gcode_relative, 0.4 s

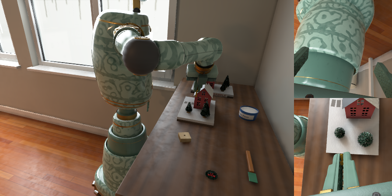R 356 -239 1027, 0 48 -88, 100 0 0, 4. L 45 292 626, -1 -58 -82, 100 0 -1, 110. Base. Camera 203 -1008 1323, -7 91 -41, 100 9 1

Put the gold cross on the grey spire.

T1 G91 G1 X27.0 Y63.7 Z59.5 A-0.1 B0.0 C-5.2 S1.7
